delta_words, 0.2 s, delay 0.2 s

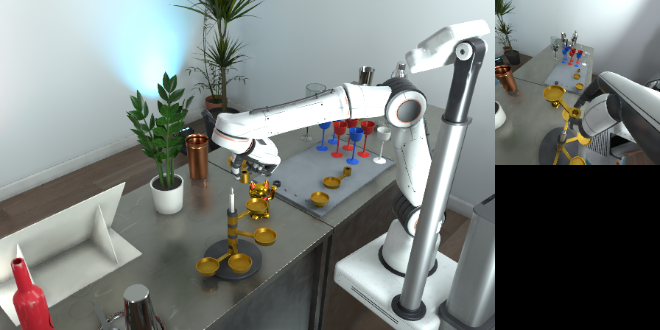R -4 786 1232, -23 93 30, 77 -1 64, 11, tips 21 44 176, 22 87 178, 10 63 89, -15 61 79, -31 59 72. Base. Camera 1115, 0 53 85, 100 0 0

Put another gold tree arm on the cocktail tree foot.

R left 34 down 8 near 17 ccw 3 tipleft 1 close 11t502526491i504473490m500500500r500500499l501500500 B500500500
